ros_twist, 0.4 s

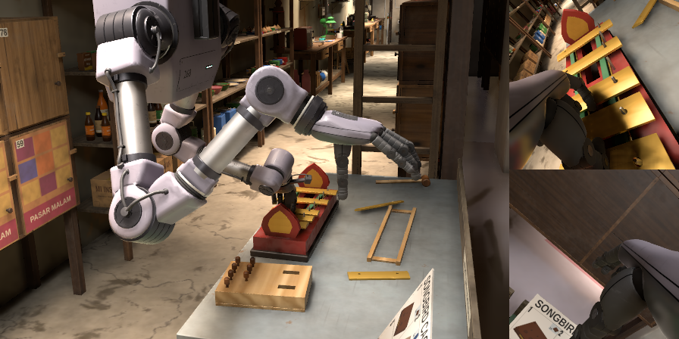R 522 -326 439, 36 1 -93, 92 14 35, 96, tips 15 -12 123, 26 105 124, 5 106 125, -16 106 122, -40 102 103. L 186 386 78, 2 -1 -100, 17 -98 2, 24, tips 14 -20 110, 23 -72 110, 5 -45 63, -12 -43 57, -28 -40 51. Base. Camera 618 -1226 728, -30 91 -29, 95 31 -3

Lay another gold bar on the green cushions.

right_twist: {linear: {x: 0.000, y: 0.000, z: 0.000}, angular: {x: 0.00, y: 0.00, z: 0.00}}
right_gripper: {position: 0.096}
right_thumb: {thumb_x: 0.000, thumb_y: 0.000, thumb_z: 0.000}
right_index: {index_x: 0.000, index_y: 0.000, index_z: 0.000}
right_middle: {middle_x: 0.000, middle_y: 0.000, middle_z: 0.000}
right_ring: {ring_x: 0.000, ring_y: 0.000, ring_z: 0.000}
right_little: {little_x: 0.000, little_y: 0.000, little_z: 0.000}
left_twist: {linear: {x: 0.132, y: -0.003, z: 0.052}, angular: {x: -0.01, y: 0.01, z: 0.16}}
left_gripper: {position: 0.024}
left_thumb: {thumb_x: 0.002, thumb_y: -0.001, thumb_z: -0.003}
left_index: {index_x: 0.001, index_y: -0.001, index_z: -0.003}
left_middle: {middle_x: 0.000, middle_y: 0.005, middle_z: 0.021}
left_ring: {ring_x: 0.000, ring_y: 0.004, ring_z: 0.016}
left_little: {little_x: 0.002, little_y: 0.006, little_z: 0.017}
cmd_vel: {linear: {x: 0.000, y: 0.000}, angular: {z: 0.000}}
